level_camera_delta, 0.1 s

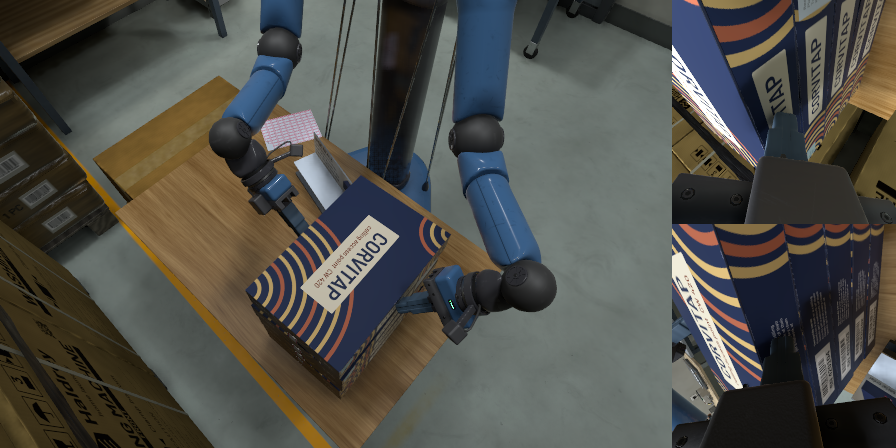R -76 743 419, 54 71 -45, -53 70 47, 0. L 118 742 260, -70 70 12, 42 54 -73, 0. Base. Camera 1694, -1 86 50, 100 1 0

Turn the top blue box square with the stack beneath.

R496497504499499500500 L504498497501501501500 B500500500
